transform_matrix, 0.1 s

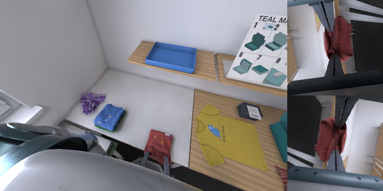R 251 -87 812, 90 13 -42, 43 1 90, 2. L 249 36 811, 90 -11 -42, -43 -1 -91, 2. Base. Head 18 52. Camera 123 23 1594, 58 19 -79, 31 -95 0
right matrix: -0.122 0.426 0.896 0.251 0.991 0.007 0.131 -0.087 0.049 0.904 -0.424 0.812; gripper: 0.002
left matrix: -0.099 -0.425 0.900 0.249 -0.994 -0.006 -0.112 0.036 0.053 -0.905 -0.422 0.811; gripper: 0.002
base: 0.000 0.000 0.000
head: 0.315 0.909

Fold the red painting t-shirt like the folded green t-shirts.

right matrix: -0.120 0.460 0.880 0.255 0.991 0.009 0.130 -0.086 0.052 0.888 -0.457 0.812; gripper: 0.001
left matrix: -0.097 -0.458 0.883 0.254 -0.994 -0.008 -0.113 0.036 0.059 -0.889 -0.455 0.811; gripper: 0.001
